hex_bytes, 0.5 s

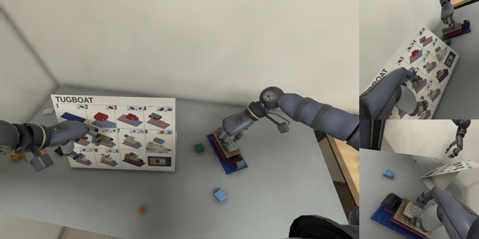R 200 585 338, -2 100 -3, -95 -3 -30, 26, tips 15 26 125, 24 66 126, 6 67 125, -10 43 56, -22 42 51. L -287 473 248, 0 100 0, -54 0 -84, 43, tips 15 -18 124, 24 -76 125, 7 -76 125, -10 -41 66, -21 -39 60. Base. Camera 666, 0 79 61, 100 0 0

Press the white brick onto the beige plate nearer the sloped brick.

8107F0831800800800E258008008008008008008008008008008008008008008008008008008008008008CF800800800800800800800800800800800800800800800800800800
